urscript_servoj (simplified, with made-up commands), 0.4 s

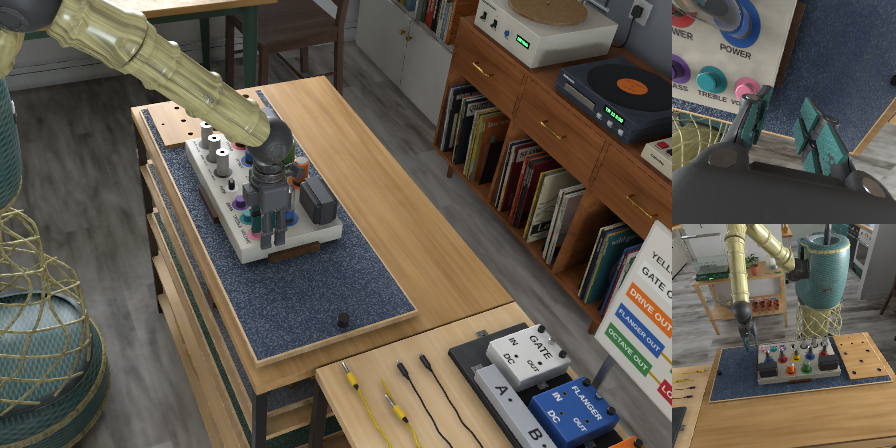R joints 156 32 -10 109 -35 -45 -1, 647 -503 123, 1 1 -100, 6 -100 0, 40. Torso joints 597. Base. Camera 305 -1494 1096, 33 67 -67, 92 -38 8
servoj([2.7228, 0.5529, -0.1670, 1.8968, -0.6023, -0.7778, -0.0208])
rq_move(164)
set_torso([0.597])
set_base([0.000, 0.000, 0.0000])

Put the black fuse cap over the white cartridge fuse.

servoj([2.6397, 0.6513, -0.1749, 1.6943, -0.6175, -0.8532, -0.1443])
set_base([0.000, 0.000, -0.0003])
